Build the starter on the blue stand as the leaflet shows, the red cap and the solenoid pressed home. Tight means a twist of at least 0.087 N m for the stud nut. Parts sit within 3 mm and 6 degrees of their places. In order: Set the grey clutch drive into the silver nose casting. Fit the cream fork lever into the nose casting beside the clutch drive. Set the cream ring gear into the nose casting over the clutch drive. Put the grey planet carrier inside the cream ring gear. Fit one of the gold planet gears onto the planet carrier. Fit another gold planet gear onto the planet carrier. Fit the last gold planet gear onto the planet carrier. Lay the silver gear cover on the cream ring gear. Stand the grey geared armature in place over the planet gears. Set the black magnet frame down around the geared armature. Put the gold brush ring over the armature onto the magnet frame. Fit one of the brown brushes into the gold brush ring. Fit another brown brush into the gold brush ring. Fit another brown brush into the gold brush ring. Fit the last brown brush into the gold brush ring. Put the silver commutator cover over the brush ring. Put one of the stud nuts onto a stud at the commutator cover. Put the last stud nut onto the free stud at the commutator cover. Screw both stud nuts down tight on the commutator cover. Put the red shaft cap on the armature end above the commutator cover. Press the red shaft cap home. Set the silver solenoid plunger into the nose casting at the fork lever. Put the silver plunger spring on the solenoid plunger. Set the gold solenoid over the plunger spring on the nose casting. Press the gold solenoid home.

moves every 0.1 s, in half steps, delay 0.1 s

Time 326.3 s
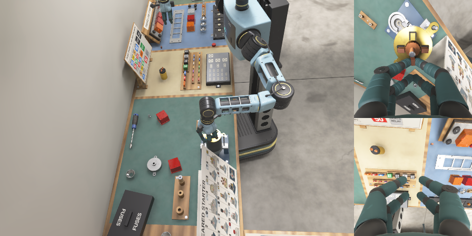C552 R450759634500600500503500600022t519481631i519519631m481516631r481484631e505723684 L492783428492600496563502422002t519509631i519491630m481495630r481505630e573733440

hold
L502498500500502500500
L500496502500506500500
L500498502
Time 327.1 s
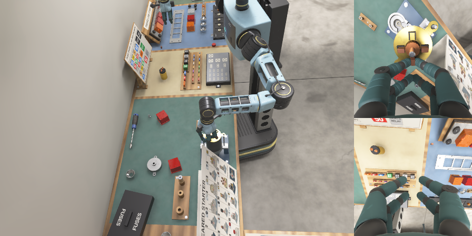C552 R450759634500600500503500600022t519481631i519519631m481516631r481484631e505723684 L491783429492600496560502420002t519509631i519491630m481495630r481505630e572733440

L502500500
hold
hold
L502500500
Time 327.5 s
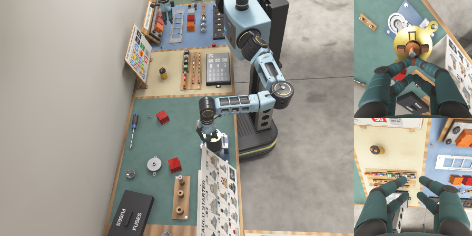C552 R450759634500600500503500600022t519481631i519519631m481516631r481484631e505723684 L491783429492600496560502420002t519509631i519491630m481495630r481505630e572733439

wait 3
L502500500502500502500
L504500501502498502500
L504502501
L502504500502498502500
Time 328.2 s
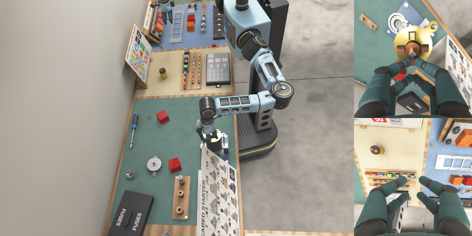C552 R450759634500600500503500600022t519481631i519519631m481516631r481484631e505723684 L491783429491600497560503420002t519509631i519491630m481495630r481505630e573733440

L502508502
L502510502
hold
L502510500
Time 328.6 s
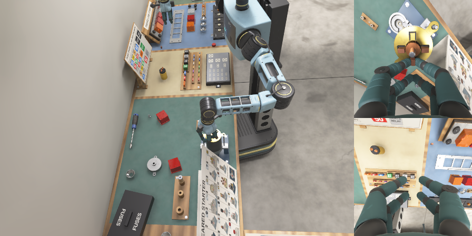C552 R450759634500600500503500600022t519481631i519519631m481516631r481484631e505723684 L492783429490599497561504421002t519509631i519491630m481495630r481505630e573733440

L502500500
Lt500484493i500521489
hold
hold
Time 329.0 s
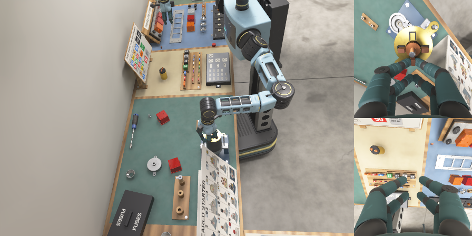C552 R450759634500600500503500600022t519481631i519519631m481516631r481484631e505723684 L492783429490600498561504421002t519509631i519491630m481495630r481505630e573733440

hold
hold
L502496502
L502492502
hold
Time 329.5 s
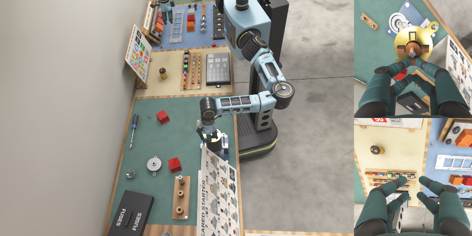C552 R450759634500600500503500600022t519481631i519519631m481516631r481484631e505723684 L492783429490599498561504421002t519509631i519491630m481495630r481505630e573733440

L502492500
hold
hold
hold
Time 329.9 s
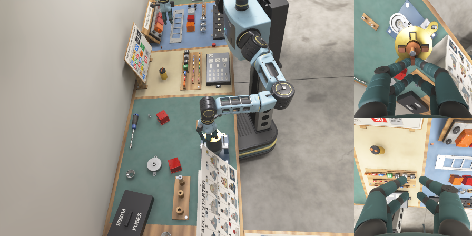C552 R450759634500600500503500600022t519481631i519519631m481516631r481484631e505723684 L492782429490599497561504421002t519509631i519490630m481495630r481505630e573733440

hold
L502500502496500499500
L502498502493500497500
L502498502491500496500
L500498502489500494500
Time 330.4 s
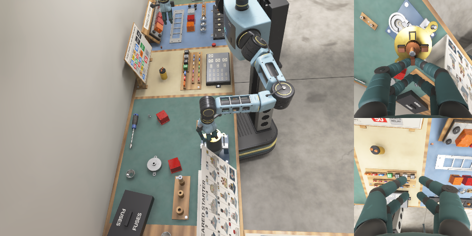C552 R450759634500600500503500600022t519481631i519519631m481516631r481484631e505723684 L492782429491599495561502421002t519509631i519490630m481495630r481505630e573733440

L500498500489500494500
L500500500489498494500
L502500502489498494500
L502500502489498496500
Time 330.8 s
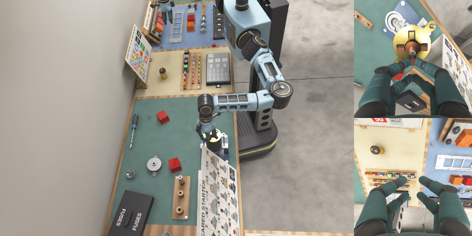C552 R450759634500600500503500600022t519481631i519519631m481516631r481484631e505723684 L491782428494599489561495421002t519509631i519490630m481495630r481505630e571732439

hold
hold
L502498500498500500500
hold
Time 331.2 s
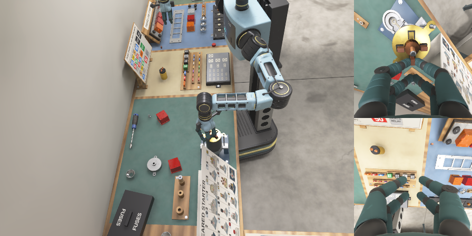C552 R450759634500600500503500600022t519481631i519519631m481516631r481484631e505723684 L491782429496599485562491422002t519509631i519490630m481495630r481505630e570731439

hold
L502500500500500498500
L502504500501498496500
L502506500t500484492i500521489
L502506500501498496500
L502506500
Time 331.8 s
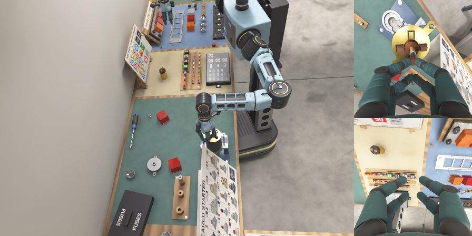C552 R450759634500600500503500600022t519481631i519519631m481516631r481484631e505723684 L491783428498599485562490422002t519509631i519490630m481495630r481505630e569731439

L502506500
L502506500
L502506500
L502506500
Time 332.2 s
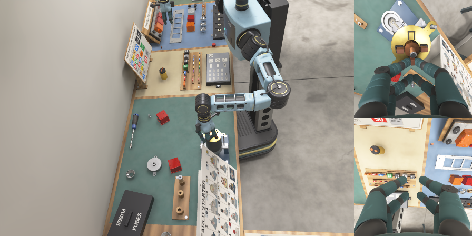C552 R450759634500600500503500600022t519481631i519519631m481516631r481484631e505723684 L491784428499599485562489422002t519508631i519490631m481495630r481505630e569730439

hold
hold
hold
Lt500488494i500516493m500515492r500486492
Lt500496498i500505498m500505498r500495498
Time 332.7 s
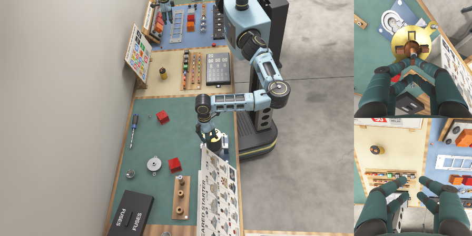C552 R450759634500600500503500600022t519481631i519519631m481516631r481484631e505723684 L491784428499599485562489422002t519508631i519490630m481495630r481505630e569730439

Lt500501500i500499500m500499500r500501500
Lt500503500i500497500m500497500r500503500
Lt500505500i500495500m500495500r500505500
Lt500506499i500493500m500493500r500507500
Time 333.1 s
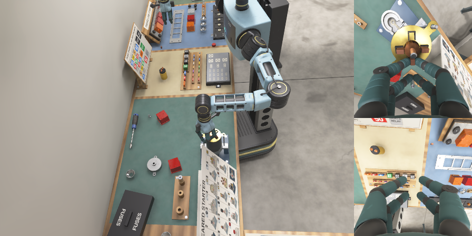C552 R450759634500600500503500600022t519481631i519519631m481516631r481484631e505723684 L491785428499599485562489422007t519511631i519488631m481493630r481508630e569730439

Li500493500m500493501
Lt500502500i500497500r500505501
L502496502i500501500
L502484502
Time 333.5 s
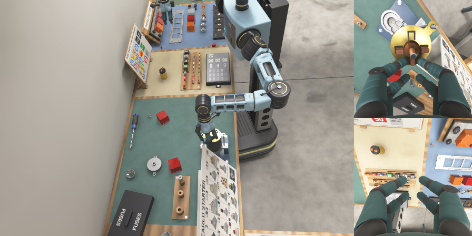C552 R450759634500600500503500600022t519481631i519519631m481516631r481484631e505723684 L491785428499599485562489422018t519516631i519482631m481486631r481514631e569730439

L502468502m500499500
L502444500
L502422500i500501500
L502410500
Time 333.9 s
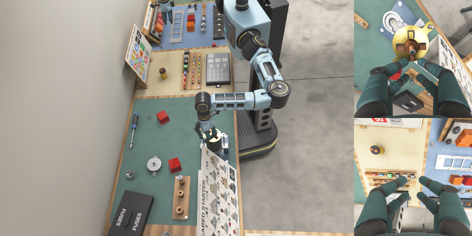C552 R450759634500600500503500600022t519481631i519519631m481516631r481484631e505723684 L491779428499599485562489422016t519516631i519484631m481485631r481515631e569730439

L502406500
L502418502
L502436502
L502460502
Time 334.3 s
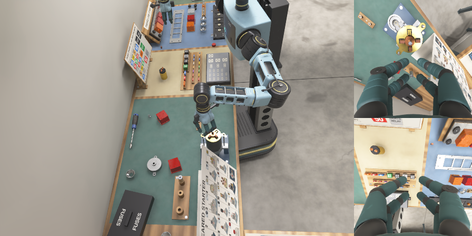C552 R450759634500600500503500600022t519481631i519519631m481516631r481484631e505723684 L491766428499599485562489422015t519516631i519484631m481485631r481515631e567728438

hold
hold
hold
hold
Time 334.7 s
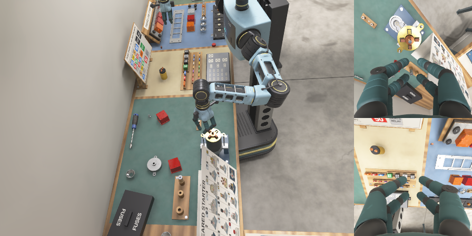C552 R450759634500600500503500600022t519481631i519519631m481516631r481484631e505723684 L491762428499599485562489422015t519516631i519484631m481485631r481515631e566727438

R490512512500482500500m500503500r500497500
R473528525500462500500
R458544539500442500500m500503500
R449552545500430500500
R444558550500422502500
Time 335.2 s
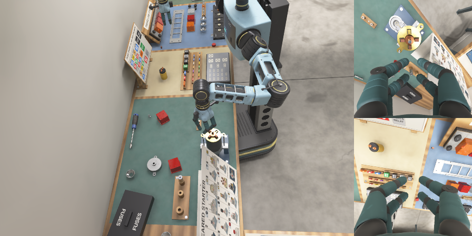C552 R445763638500600500483501598022t519481631i519519631m481518631r481482631e504724684 L491762428499599485562489422015t519516631i519484631m481485631r481515631e566727438

R441558552502420502500
R441560552502418502500
R441560552502420502500
R443560552502418502500
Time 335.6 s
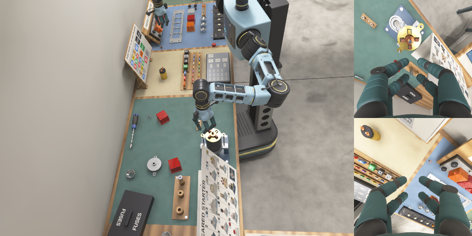C552 R437772645500600500447501585022t519481631i519519631m481519631r481481631e503725683 L491762429499599485562489422015t519516631i519484631m481485631r481515631e566727438

R441560552500418502500
R446564549500418502500
R449570545500420502500
R458582537502424502500
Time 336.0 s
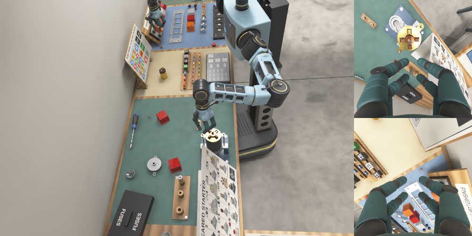C552 R428781653501600499416501554022t519481631i519519631m481519631r481481631e499728680 L491762429499599485562489422015t519516631i519484631m481485631r481515631e566727438

R471594527502432502500e479516484
R483610515502452502500
R492622509
R497624504
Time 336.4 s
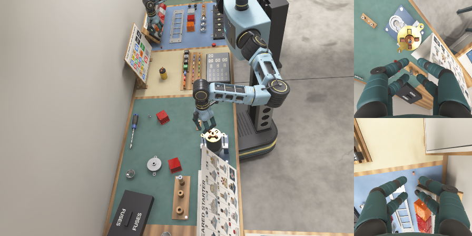C552 R422796658500600500402501519022t519481631i519519631m481519631r481481631e495730678 L491762429499599485562489422015t519516631i519484631m481485631r481515631e566727438

R502616502
R502596500
R502572498500500502500
R502544498
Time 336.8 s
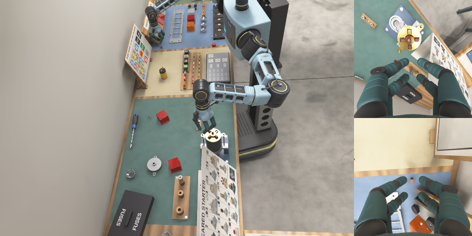C552 R421814658500600500401500515022t519481631i519519631m481519631r481481631e492736675 L491762429499599485562489422015t519516631i519484631m481485631r481515631e566727438

hold
hold
hold
hold
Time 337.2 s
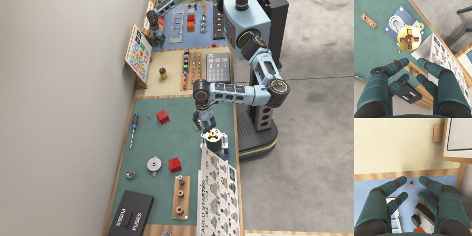C552 R421820658500600500401500514022t519481631i519519631m481519631r481481631e491738674 L491762429499599485562489422015t519516631i519484631m481485631r481515631e566727438

hold
hold
R502500502
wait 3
R504512499
R507526497500502500500
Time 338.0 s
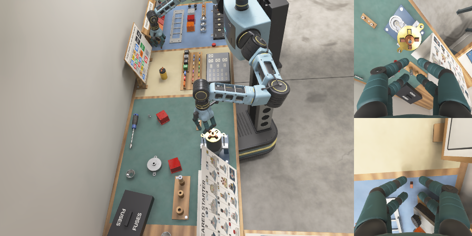C552 R421820658500600500401500515022t519481631i519519631m481519631r481481631e492738674 L491762429499599485562489422015t519516631i519484631m481485631r481515631e566727438

R507540497
R504546499
R504542499
R502534498
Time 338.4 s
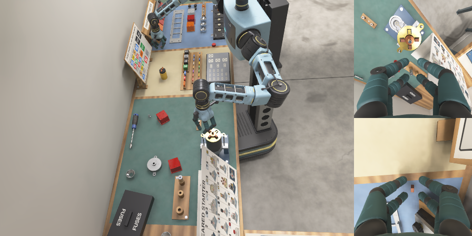C552 R422825658500600500401500515022t519481631i519519631m481519631r481481631e491740673 L491762428499599485562489422015t519516631i519484631m481485631r481515631e566727438

R502520500
R502510500
hold
hold
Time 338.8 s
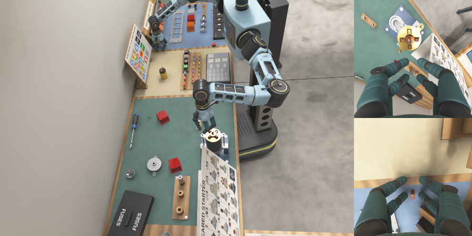C552 R422830658500600500401500515022t519481631i519519631m481519631r481481631e490742671 L491762429499599485562489422015t519516631i519484631m481485631r481515631e566727438

hold
Rm500482495r500517496
Rm500476489r500524489
Rm500477489r500523489
Rm500478487r500522487
